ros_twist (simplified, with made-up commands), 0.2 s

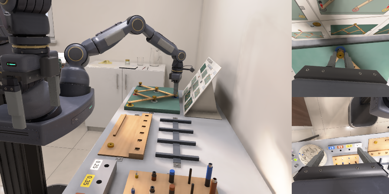R 268 -420 255, 0 0 -100, 0 100 0, 110. L 563 468 60, 0 0 -100, -15 -99 0, 24. Base. Camera 543 -799 430, -12 94 -31, 99 14 4

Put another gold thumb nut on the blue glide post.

right_twist: {linear: {x: 0.000, y: 0.000, z: 0.000}, angular: {x: 0.00, y: 0.00, z: 0.00}}
right_gripper: {position: 0.110}
left_twist: {linear: {x: 0.000, y: 0.004, z: 0.000}, angular: {x: 0.00, y: 0.00, z: -1.78}}
left_gripper: {position: 0.000}
cmd_vel: {linear: {x: 0.000, y: 0.000}, angular: {z: 0.00}}
